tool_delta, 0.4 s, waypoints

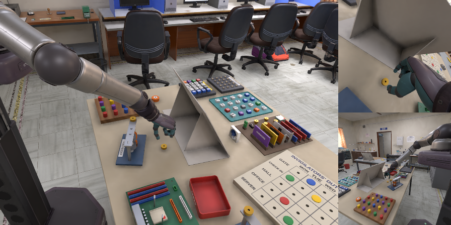R 5 676 789, -1 100 0, 97 1 25, 27, tips 15 18 124, 15 76 125, 6 43 74, -10 40 66, -22 40 59. Camera 749, 2 57 82, 100 -4 0

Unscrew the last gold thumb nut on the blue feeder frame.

R511476359500500500499t500500500i500500500m500500500r500500500l500500500
